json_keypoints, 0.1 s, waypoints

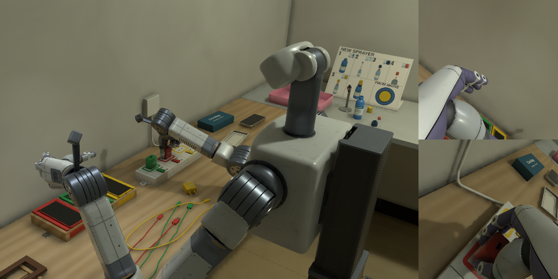R 678 -297 57, 11 2 -99, 27 -96 1, 26, tips 15 25 123, 24 59 123, 5 73 125, -10 43 56, -22 42 51. L 533 297 346, 47 -86 -20, -86 -50 12, 96, tips 15 12 123, 21 -106 124, 4 -106 125, -13 -107 122, -28 -104 102. Base. Camera -273 967 894, 46 -77 -44, -85 -53 5
{"right": {"points": [664.6, -299.0, 176.7, 671.5, -274.9, 57.1, 683.6, -318.9, 57.6], "thumb": [15.0, 25.4, 123.3], "index": [24.0, 59.5, 122.9], "middle": [5.4, 72.7, 125.3], "ring": [-9.9, 43.1, 56.2], "little": [-21.8, 41.8, 50.6]}, "left": {"points": [476.8, 400.4, 370.0, 483.6, 268.4, 352.7, 583.1, 326.4, 338.7], "thumb": [15.0, 12.0, 123.1], "index": [21.1, -105.6, 124.2], "middle": [4.0, -106.2, 125.3], "ring": [-12.6, -106.9, 121.5], "little": [-28.2, -104.4, 102.2]}, "base": [0.0, 0.0, 0.000]}

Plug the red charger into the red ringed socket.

{"right": {"points": [666.5, -299.9, 153.9, 673.9, -281.8, 34.5, 682.0, -311.4, 34.4], "thumb": [19.8, 62.1, 107.7], "index": [21.1, 48.0, 118.0], "middle": [5.6, 46.5, 115.7], "ring": [-10.0, 43.2, 56.2], "little": [-21.4, 41.8, 50.6]}, "left": {"points": [481.1, 398.7, 369.3, 487.8, 266.8, 351.7, 587.3, 324.7, 337.4]}, "base": [0.0, 0.3, 0.000]}
